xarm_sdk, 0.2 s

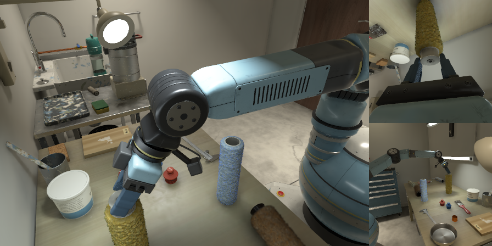R 733 758 257, 46 23 -86, -46 89 -1, 46. Camera 522 1000 605, 27 -81 -53, -95 -30 -2
arm.set_servo_cartesian([733.3, 757.8, 257.1, -179.6, 31.1, -152.6])
arm.set_gripper_position(416)

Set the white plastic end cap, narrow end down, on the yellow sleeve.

arm.set_servo_cartesian([735.6, 758.0, 254.8, -179.6, 30.6, -152.5])
arm.set_gripper_position(363)
